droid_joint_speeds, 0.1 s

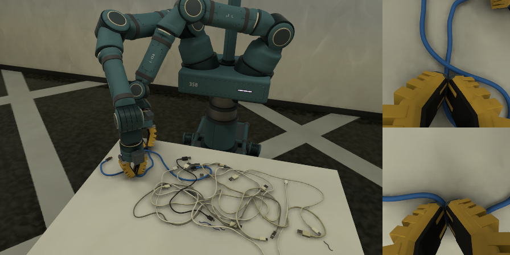R joints 30 71 36 81 -73 56 172, 621 -209 13, 0 0 -100, -72 69 0, 0. L joints -67 90 -27 78 -22 34 110, 482 -223 17, 43 26 -86, 53 -85 0, 0. Torso joints 111. Camera 1243 102 611, -83 -18 -53, -23 97 3

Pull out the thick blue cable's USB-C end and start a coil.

[-0.03, -0.17, -0.28, 0.20, 0.16, -0.27, -0.02, 1.00, 0.00, -0.02, -0.04, 0.16, -0.02, -0.14, 0.02, 1.00, 0.013]
